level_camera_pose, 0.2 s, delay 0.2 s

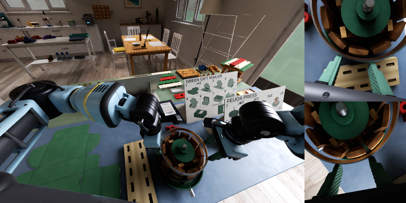R 224 409 167, -22 98 3, 11 -1 99, 51. L 28 409 188, 23 97 -3, -11 0 -99, 50. Base. Camera 586, 0 67 74, 100 0 0
R556602292478598503511499599051 L507602297523597497489500401050 B500500500

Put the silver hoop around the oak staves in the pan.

R554605292475597504512499599051 L509605297527596497488500401050
